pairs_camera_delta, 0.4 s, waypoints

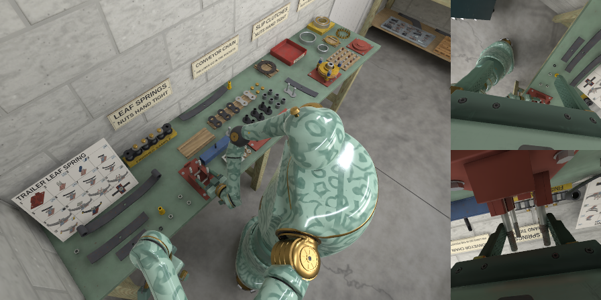R -108 129 1323, -68 -45 58, -71 60 -37, 70. L -167 339 778, 0 52 85, -87 -43 26, 110. Base. Camera 1268, 0 -53 -85

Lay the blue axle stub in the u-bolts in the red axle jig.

R: position x=+3 y=-37 z=-51 rotation rx=-6.4 ry=+9.3 rz=+5.8 grip=+14 | L: position x=+0 y=+0 z=+0 | base forward=+0 left=+0 turn_left=+0.0
